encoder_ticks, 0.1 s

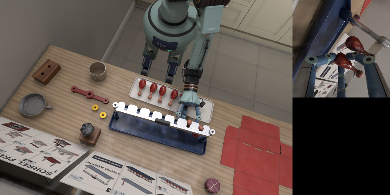R joints -25 42 124 20 -68 -10, 561 193 80, 95 11 -29, 28 11 95, 29, tips 0 -23 144, 19 11 144, -19 11 144. Torso joints 280. Base. Camera 908 41 910, -46 -5 -89, -27 96 9
1767,2529,3464,2270,1273,1938,29,0,-23,144,19,11,144,-19,11,144,280,0,0,2048

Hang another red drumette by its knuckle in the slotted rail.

1774,2535,3445,2265,1286,1935,14,0,5,128,-15,-8,117,15,-8,119,280,0,0,2048
